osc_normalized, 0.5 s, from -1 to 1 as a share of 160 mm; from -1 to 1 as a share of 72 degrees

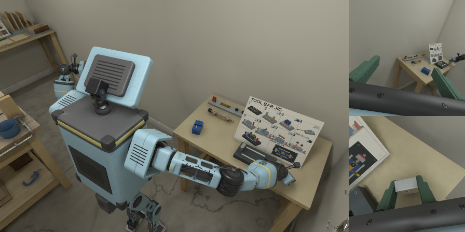R 431 -815 63, 53 -45 -72, -64 -77 0, 40. L 363 433 424, 68 -72 -9, -73 -69 -1, 110. Base. Camera -399 -657 1125, 60 41 -69, 53 -85 -5

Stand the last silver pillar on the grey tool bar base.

[0.100, 0.259, 0.212, 0.003, -0.003, -0.255, 0.46, 0.000, 0.000, 0.000, 0.000, 0.000, 0.000, -1.00, 0.000, 0.000, 0.000]
